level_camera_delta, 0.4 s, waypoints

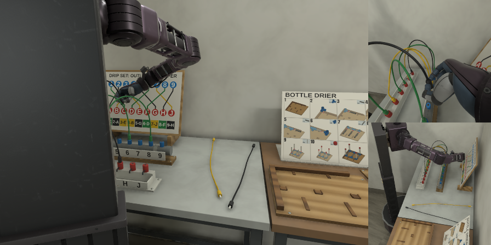R -268 187 982, -27 67 -70, -93 1 37, 2, tips 15 28 90, 15 48 92, 5 38 53, -8 36 47, -18 35 43. Base. Camera 420, 0 27 96, 100 1 0

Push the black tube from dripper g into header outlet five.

R487585482498500502498t502513494i503488493m500500500r500499500l501498501 B500500500
